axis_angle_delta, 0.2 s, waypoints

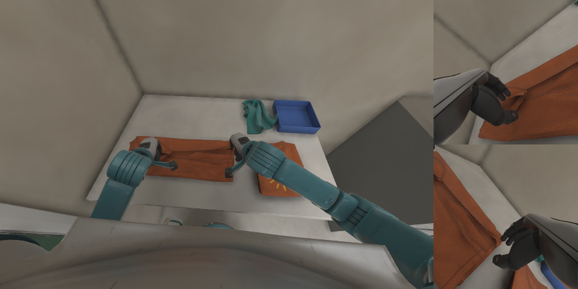R 409 -44 924, 13 3 -99, 95 29 13, 34, tips 15 22 125, 21 71 126, 4 71 125. L 369 243 924, 13 5 -99, -92 -37 -14, 34, tips 15 -23 124, 21 -72 125, 4 -72 125. Base. Head 5 56. Camera 122 5 1402, 56 4 -83, 8 -100 0

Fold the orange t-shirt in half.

right position: -0.9 -0.5 0.3; rotation: -0.04 0.15 0.99 7.9; gripper: 3.4; thumb: 0.0 0.0 0.0; index: 0.0 0.0 0.0; middle: 0.0 0.0 0.0
left position: 1.0 -2.3 0.1; rotation: -0.01 0.16 -0.99 6.3; gripper: 3.3; thumb: 0.0 0.0 0.0; index: 0.0 0.0 0.0; middle: 0.0 0.0 0.0
base: 0.0 0.0 0.0
head: -0.1 0.0
